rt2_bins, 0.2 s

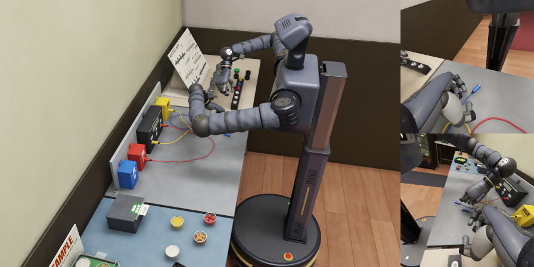R 339 -238 979, -38 15 -91, 37 93 0, 14, tips 17 26 107, 17 68 107, 6 44 74, -10 40 66, -21 39 60. L 363 -32 912, -18 37 -91, 72 68 13, 14, tips 18 -27 107, 18 -67 108, 7 -43 74, -10 -40 66, -21 -39 60. Base. Camera 144 1410 1985, 17 -77 -61, -98 -21 0

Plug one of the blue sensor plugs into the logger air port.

0 128 128 128 128 128 128 217 128 128 128 128 128 128 128 128 128 128 128 128 128 128 128 117 132 123 124 135 158 219 128 128 128 128 128 128 128 128 128 128 128 128 128 128 128 128 128 128
